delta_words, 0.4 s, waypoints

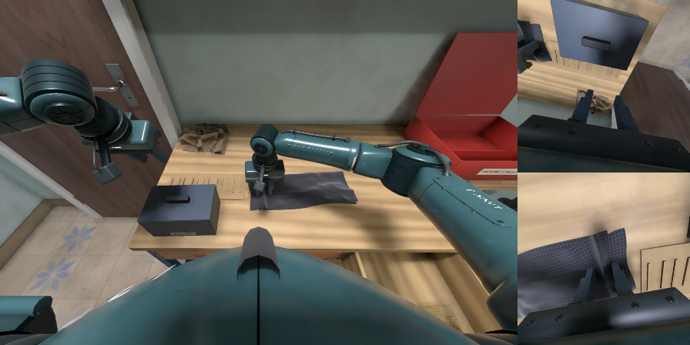R 17 495 354, 0 100 0, -100 0 -5, 30. L -250 301 310, 0 92 40, -100 0 0, 38. Base. Head 0 49. Camera 1297, 0 75 66, 100 0 0

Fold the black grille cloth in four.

R right 0 tipaway 0 open 16 B500500500
